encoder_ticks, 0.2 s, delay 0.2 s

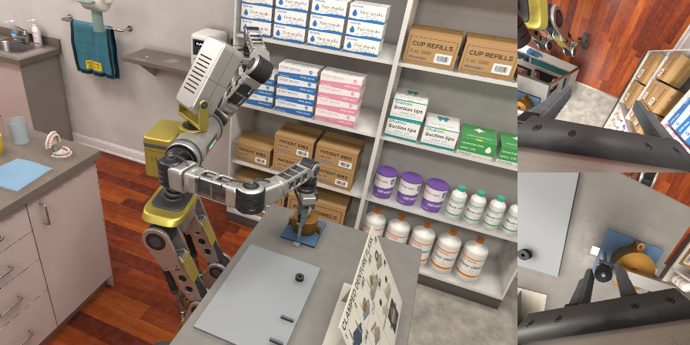R joints 94 22 -94 86 -86 88 -139, 477 -64 114, 0 0 -100, -39 92 0, 37. L joints 141 -8 67 104 32 98 67, 131 465 402, 0 0 -100, 0 100 0, 110. Torso joints 422. Base. Camera 540 -1333 1052, -16 84 -52, 97 22 7
3116,2297,979,3030,1064,3044,471,37,3656,1959,2805,3236,2417,3165,2815,110,422,0,0,2048

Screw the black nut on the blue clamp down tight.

3113,2297,980,3030,1061,3044,401,18,3656,1959,2805,3236,2417,3165,2815,110,422,0,0,2048
